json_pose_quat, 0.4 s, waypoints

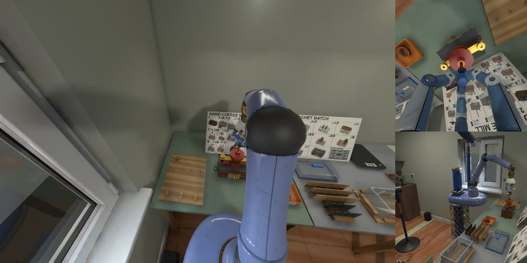R 512 -74 270, 3 -2 -100, 91 40 2, 14, tips 0 -12 145, 13 8 146, -15 9 146. Base. Head 0 42. Camera 24 151 783, 74 0 -67, 0 -100 0
{"arm": {"position": [0.512, -0.074, 0.270], "rotation": [0.018, 0.546, 0.838, -0.001], "gripper": 0.014, "thumb": [0.000, -0.012, 0.145], "index": [0.013, 0.008, 0.146], "middle": [-0.015, 0.009, 0.146]}, "base": [0.000, 0.000, 0.000], "head": [0.000, 0.731]}

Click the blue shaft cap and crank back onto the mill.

{"arm": {"position": [0.511, -0.073, 0.260], "rotation": [0.018, 0.546, 0.838, -0.002], "gripper": 0.013, "thumb": [-0.002, 0.008, 0.133], "index": [-0.015, -0.006, 0.126], "middle": [0.018, -0.007, 0.120]}, "head": [-0.001, 0.730]}
